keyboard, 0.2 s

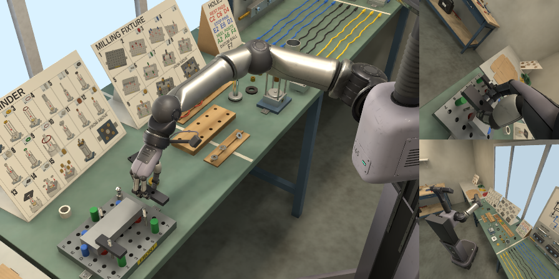R -148 839 801, -1 100 0, -57 -1 -82, 18, tips 12 24 104, 20 55 105, 5 55 105, -9 36 47. Base. Camera 1819, 0 65 76, 100 1 0

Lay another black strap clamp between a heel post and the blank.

> a12 f13 s4 x15
